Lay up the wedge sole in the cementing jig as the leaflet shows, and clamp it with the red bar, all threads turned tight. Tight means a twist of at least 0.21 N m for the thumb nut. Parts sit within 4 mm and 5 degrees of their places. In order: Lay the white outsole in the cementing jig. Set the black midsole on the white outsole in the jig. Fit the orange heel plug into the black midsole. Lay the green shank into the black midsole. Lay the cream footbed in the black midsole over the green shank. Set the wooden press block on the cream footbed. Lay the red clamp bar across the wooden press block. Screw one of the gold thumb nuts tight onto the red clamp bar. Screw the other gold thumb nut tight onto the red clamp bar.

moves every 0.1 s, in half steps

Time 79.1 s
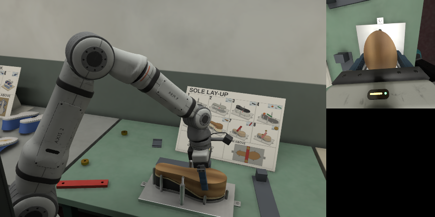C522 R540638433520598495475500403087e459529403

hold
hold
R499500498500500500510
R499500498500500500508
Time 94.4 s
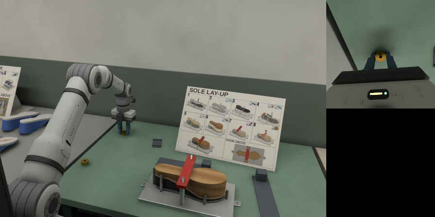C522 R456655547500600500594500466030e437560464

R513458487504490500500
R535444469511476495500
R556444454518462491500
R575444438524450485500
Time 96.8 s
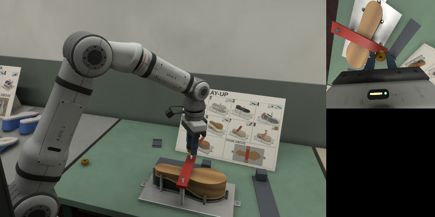C522 R528623454499600500471500596030e457529408

hold
hold
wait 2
R500508500502500499500
R500516500
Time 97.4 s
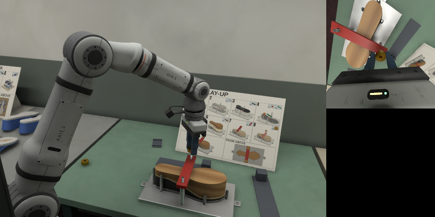C522 R528623454500600500471500596030e457529408

R500518500
R500518500
R500518500
R500516500
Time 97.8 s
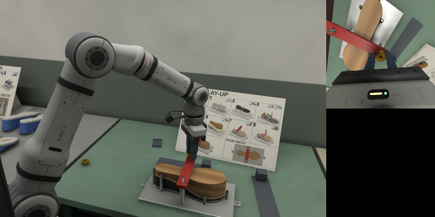C522 R528628454500600500471500596030e458530409

hold
R498504501500508500500
R498504501500546500500
R498504501500588500500
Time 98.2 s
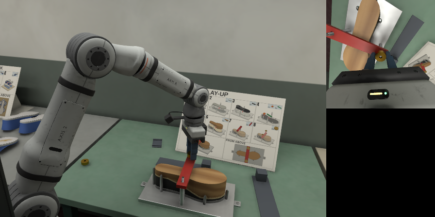C522 R529628454500600500484500599030e458530409

R498504501500608500500
R498504501500612500500
R499504498501614502500
R499504498501614502500
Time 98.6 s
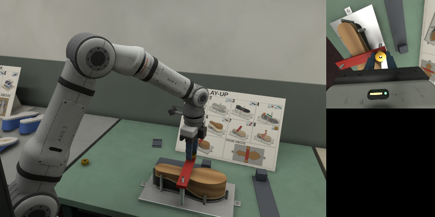C522 R529628454500600500560500580030e458530409

R499504498500614500500
R499504498500614500500
R497504499500614500500
R497504499501614502500
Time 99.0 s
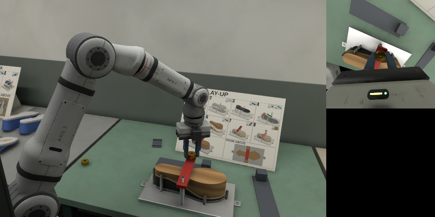C522 R529628454500600500599500511030e458530409

R497504499501614502500
R497504499501614502500
R497504499499614503500
R497504499499614503500
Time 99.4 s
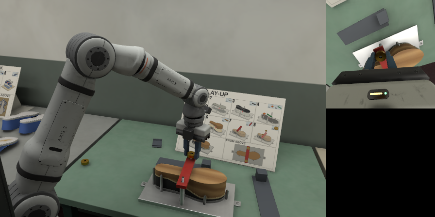C522 R529628454501600500576500435030e458530409

R497502499501614502500
R497502499501614502500
R497502499501614502500
R497502499501614502500
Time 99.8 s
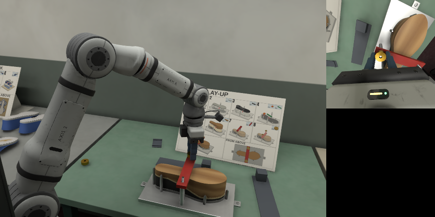C522 R529628454500600500503499400030e458530409

R497502499501614502500
R497502499503614501500
R497502499503614501500
R497502499503614501500
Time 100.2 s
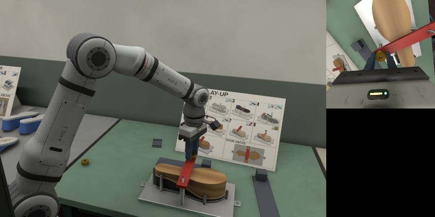C522 R529628454500600500429500430030e458530409

R497502499500614500500
R498502501500614500500
R498502501500614500500
R498502501500614500500
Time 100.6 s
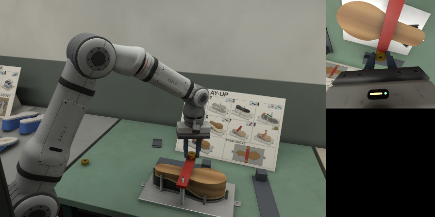C522 R529628454500600500400500504030e458530409

R498502501500614500500
R498502501500606500500
R498502501500568500500
hold
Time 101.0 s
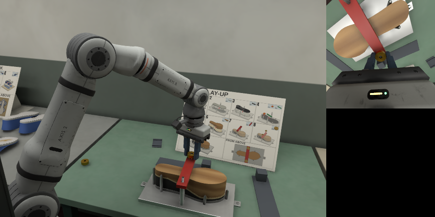C522 R529629454500600500426500567030e458530409

R498502501500506500500
hold
hold
R498502501500498500510
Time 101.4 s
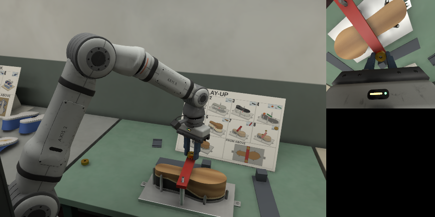C522 R529629454500600500428500569030e458530409

R498502501500492500507
R498502501500456500500
R500500500500416500500
R502500499500398500500
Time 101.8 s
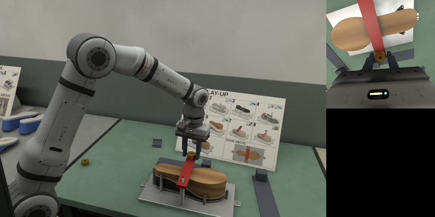C522 R528629454500600500406500535037e458530409

R500500500500394500500
R500500500500394500500
R500498500500394500500
R500498500500394500500
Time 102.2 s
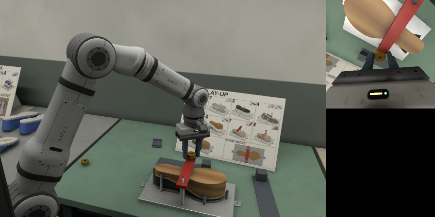C522 R528629454500600500409500459037e458530409

R500500500500394500500
R500500500500394500500
R500500500500394500500
R500500500500394500500
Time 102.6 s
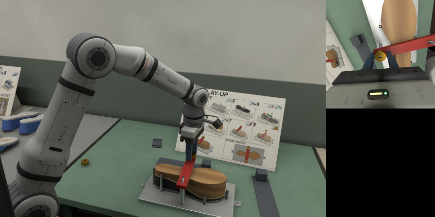C522 R528629454500600500463500407037e458530409

R499500498500394500500
R499500498500394500500
R500498500500394500500
R500498500500394500500
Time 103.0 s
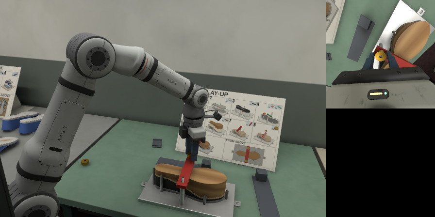C522 R528629454500600500539500408037e458530409

R500500500500392500500
R500500500500392500500
R500500500499394498500
R500500500499394498500
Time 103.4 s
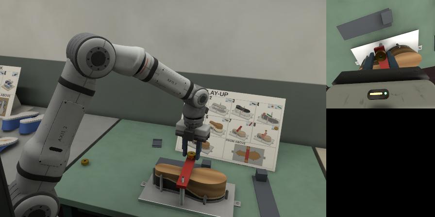C522 R528629454500600500593500462037e458530409

R500500500500394500500
R500500500500394500500
R500500500500394500500
R500500500500394500500
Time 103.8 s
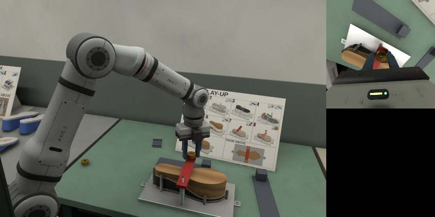C522 R528629454500600500592500538037e458530409

R500500500500394500500
R500500500500394500500
R500498500500400500462
R500500500500436500500
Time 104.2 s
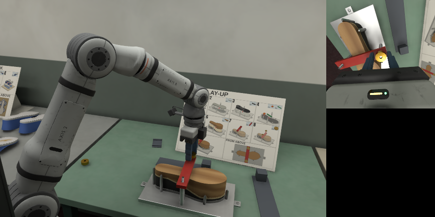C522 R528629454499600500544500590037e458530409

R500500500
hold
hold
hold
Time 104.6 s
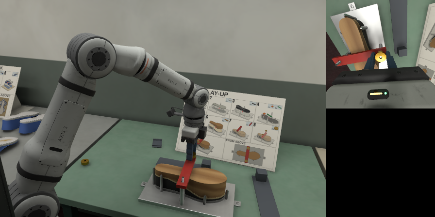C522 R528629454499600500540500592030e458530409

R499500498500506500500
R499500498500542500500
R501500497500582500500
R501500497500604500500
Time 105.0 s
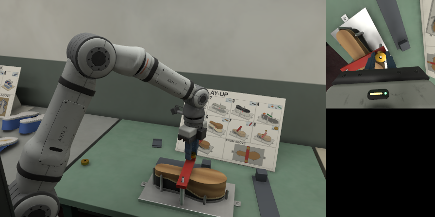C522 R528629455500600500572500570029e458530409

R501500497500608500500
R499500498500608500500
R498500497500608500500
R498500497500608500500
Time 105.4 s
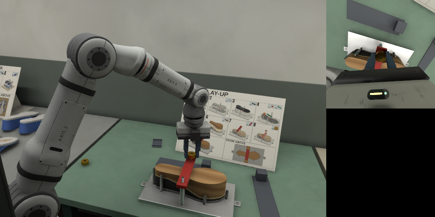C522 R529629455500600500600500499029e458530409

R498500497500608500500
R498500497500608500500
R498500497500608500500
R496500498501608502500
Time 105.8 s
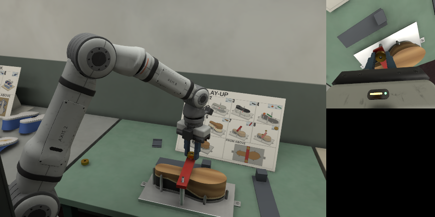C522 R529629455500600500571500429029e458530409

R496500498501608502500
R496500498501608502500
R496498498501608502500
R495498499501608502500
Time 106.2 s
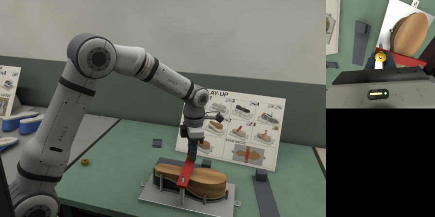C522 R529629454500600500501500400029e458530409

R495498499501608502500
R496498500501608502500
R496498500501608502500
R496498500503608501500
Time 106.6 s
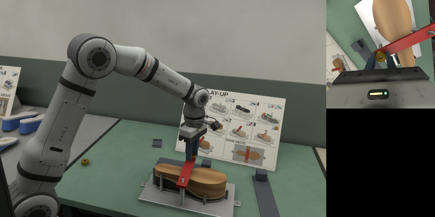C522 R529629454500600499430500428029e459530410

R496498500503608501500
R497498502503608501500
R497498502503608501500
R497498502502608499500
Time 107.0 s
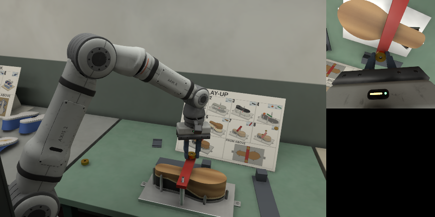C522 R529629454500600499400500498029e459530409

R497498502502608499500
R498498501502608499500
R498498501502602499500
R498498501502566499500
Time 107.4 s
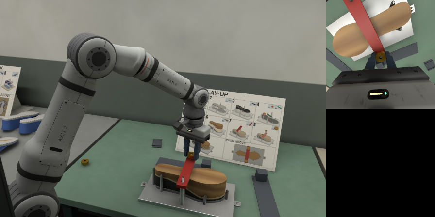C522 R528629454500600500425500566029e458530409

hold
R498498501502504499500
hold
R498498501502500499510
R498498501502500499509
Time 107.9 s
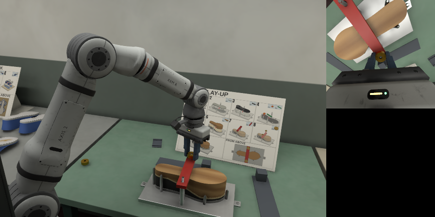C522 R528629454500600500428500569029e458530409

R498498501502492499500
R500498500500452500500
R503500501500410500500
R501500502500390500500
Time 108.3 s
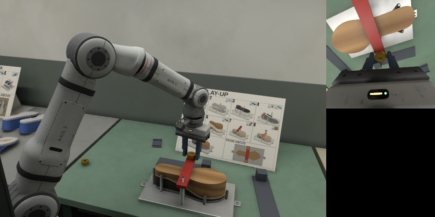C522 R528629454500600500409500542038e458530409

R500500500500386500500
R500500500500386500500
R500500500500386500500
R500500500500386500500
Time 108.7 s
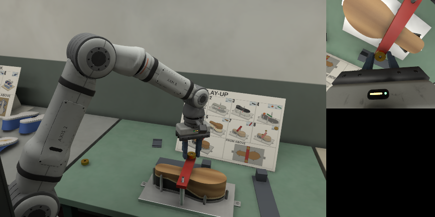C522 R528629454500600500408500461038e458530409

R500500500500386500500
R500500500500386500500
R500500500500384500500
R499498498500384500500
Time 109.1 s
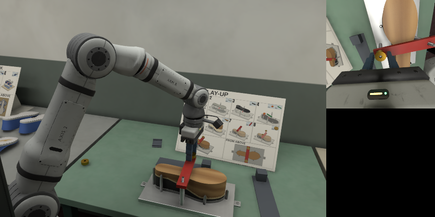C522 R528629454500600500468500405038e458530409

R499498498500386500500
R500500500500386500500
R500500500500386500500
R500500500500386500500
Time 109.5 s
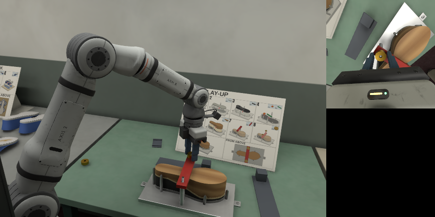C522 R528629454500600500549500413038e458530409

R500500500500386500500
R500500500500386500500
R500500500500386500500
R500498500499386498500
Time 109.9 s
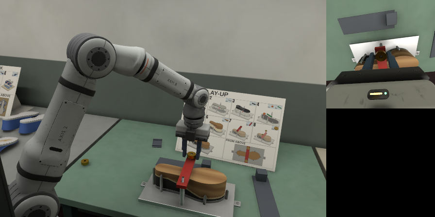C522 R528629454499600500597501477038e458530409

R500500500501384497500
R500500500500384500500
R502500499500386500500
R500500500500386500500
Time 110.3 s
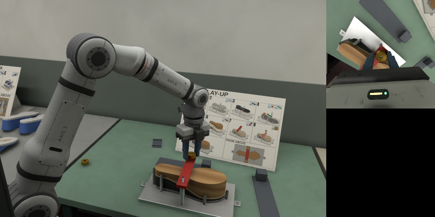C522 R529629454500600500582500558038e458530409

R500500500500386500500
R500498500500386500500
R500500500500394500462
R500500500500432500500
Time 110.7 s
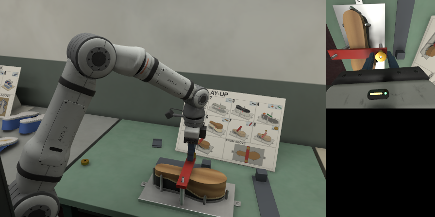C522 R528629454499600500514500599037e458530409

R500500500500474500500
hold
hold
hold
R500500500502508499500
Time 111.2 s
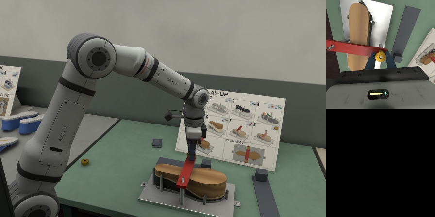C522 R528629454499600500503500600029e459530409

R500500500500546500500
R500500500500588500500
R499500498500610500500
R499498498500614500500
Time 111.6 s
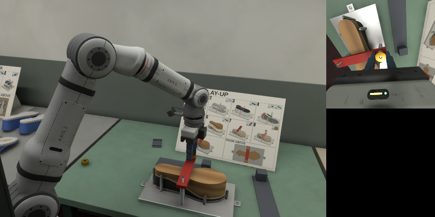C522 R528629454500600500553500585029e458530409

R499498498500616500500
R499498498500616500500
R499498498500614500500
R499498498500614500500
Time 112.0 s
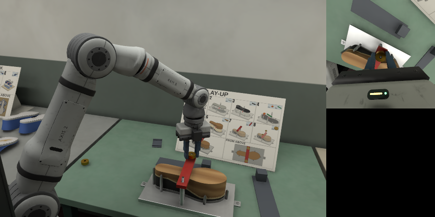C522 R529629455500600500599500517029e458530409

R498498497500614500500
R498498497500614500500
R496498498500616500500
R496498498500616500500
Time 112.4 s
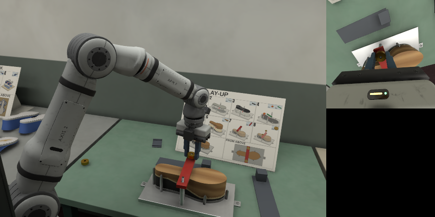C522 R529629455500600500579500438029e458530409

R496498498501614502500
R496498498501614502500
R496498498500614500500
R496498498500614500500
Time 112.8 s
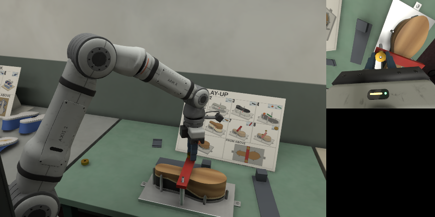C522 R529629454500600500507500400029e459530409

R496498500501614502500
R496498500501616502500
R496498500501616502500
R496498500500614500500
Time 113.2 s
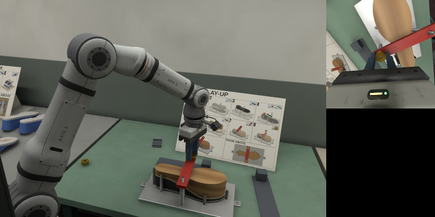C522 R529629454500600500430500428029e459530409

R496498500500614500500
R496498500502614499500
R497498502502614499500
R498498501502614499500
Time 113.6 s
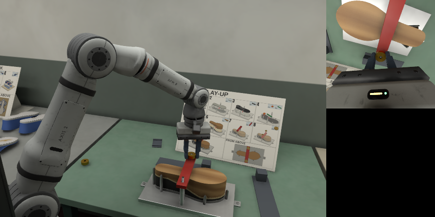C522 R529629454500600500400500504029e459530409

R498498501502616499500
R498498501502608499500
R498498501502568499500
R498496501502526499500
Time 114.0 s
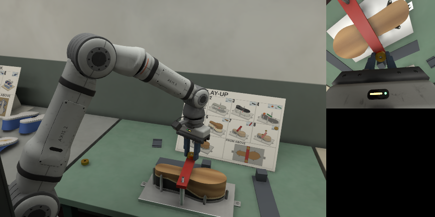C522 R529629454500600500426500568029e458530409

hold
hold
R498496501500498500510
R498496501500490500509
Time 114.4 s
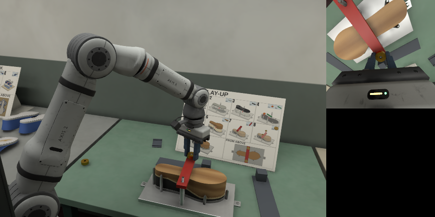C522 R529629454500600500427500569029e458530409

R498496501500452500500
R500498500500410500500
R500500500500390500500
R500500500500386500500
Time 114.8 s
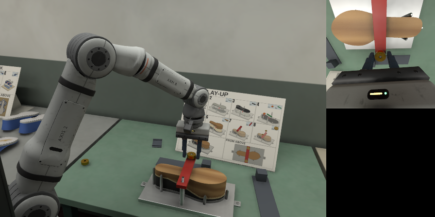C522 R528629454500600500401500512038e458530409

R500500500500386500500
R500500500500386500500
R500500500500386500500
R500498500500384500500
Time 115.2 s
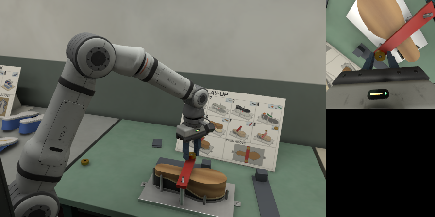C522 R528629454500600500424500434038e458530409

R500500500500384500500
R500500500500386500500
R500500500500386500500
R500498500500386500500
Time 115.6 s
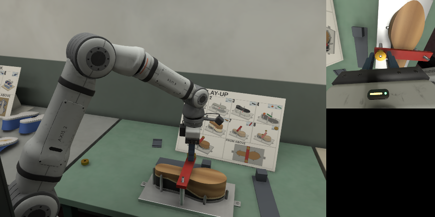C522 R528629454500600500499500400038e458530409

R500500500500386500500
R500500500500386500500
R500500500500386500500
R500500500500386500500
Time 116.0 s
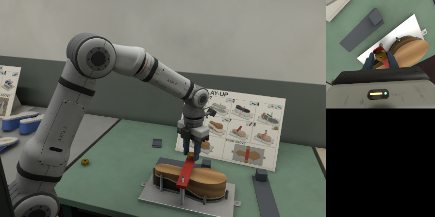C522 R528629454500600500573501432038e458530409

R500500500499386498500
R502500499499384498500
R500498500500384500500
R500498500500386500500
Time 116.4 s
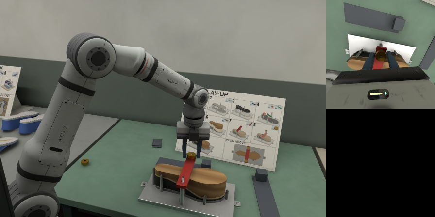C522 R528629454500600500600500509038e458530409

R500500500500386500500
R499500498500386500500
R500500500500386500500
R500500500500386500500
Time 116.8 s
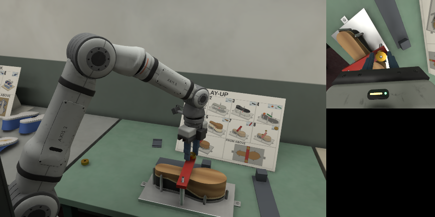C522 R528629454500600500560500580038e458530409

R500500500500386500500
R500500500500392500462
R500500500502432499500
R500500500502474499500
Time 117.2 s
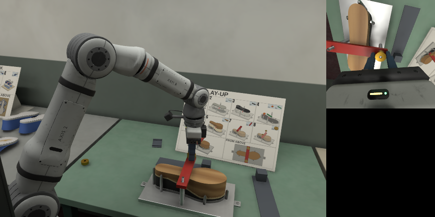C522 R528629454500600500503500600030e458530409

hold
hold
hold
R500498500500508500500
R500498500500548500500
